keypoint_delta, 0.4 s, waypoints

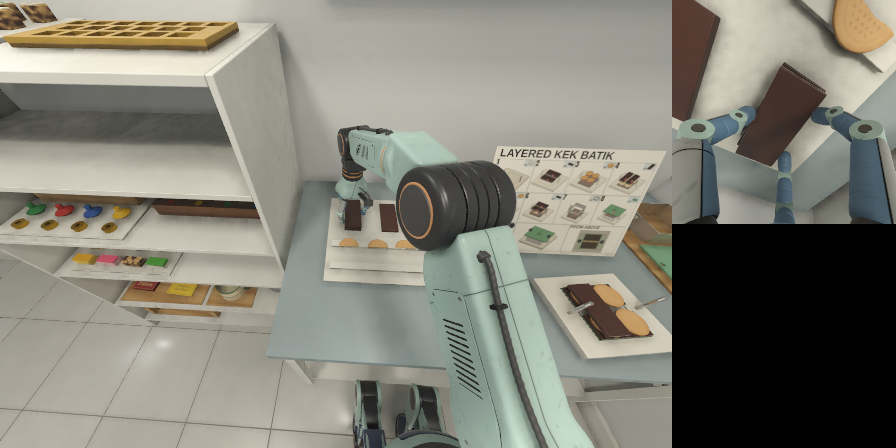R 46 547 516, -1 100 0, -100 -1 2, 70, tips 0 -44 147, 36 22 146, -36 22 146. Base. Camera 1400, 0 76 64, 100 0 0

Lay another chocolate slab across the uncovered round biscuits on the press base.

R500473500486500500515500500t500506499i497495499m502495499 B500500500
